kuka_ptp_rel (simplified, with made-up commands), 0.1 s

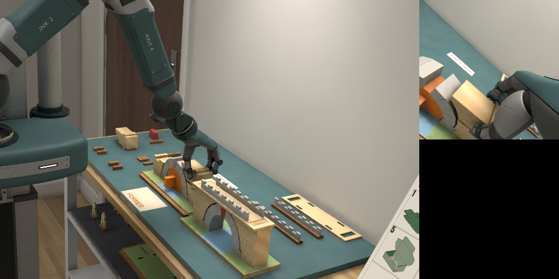R joints -90 39 118 -14 2, 40 533 116, -2 0 -100, 2 100 0, 35, tips 15 21 124, 21 70 125, 4 71 125. Torso joints 731. Base. Camera 1246 -199 732, -80 50 -35, 51 86 7

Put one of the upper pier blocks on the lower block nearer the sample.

PTP_REL {A1 -0.04, A2 0.10, A3 -0.10, A4 0.00, A5 0.03}
GRIP(20.6)
